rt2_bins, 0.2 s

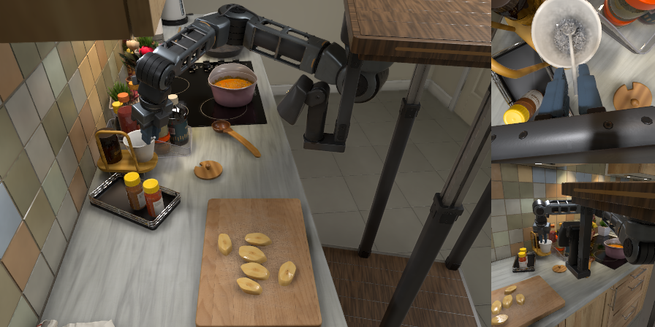R 864 194 1046, 28 -16 -95, -50 -86 0, 17. Camera 460 970 1604, 14 -78 -62, -98 -17 0

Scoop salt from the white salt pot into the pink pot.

0 127 128 128 128 128 129 210
